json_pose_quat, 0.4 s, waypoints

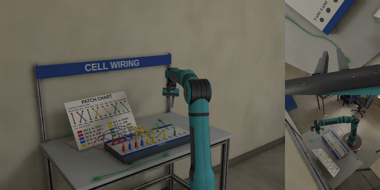R 670 -331 173, 6 3 -100, 63 77 6, 23. Camera -681 878 694, 79 -57 -24, -59 -81 -2
{"arm": {"position": [0.670, -0.331, 0.173], "rotation": [0.023, 0.335, 0.942, 0.026], "gripper": 0.023}}

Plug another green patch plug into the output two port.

{"arm": {"position": [0.752, -0.366, 0.158], "rotation": [0.156, 0.077, 0.985, 0.009]}}
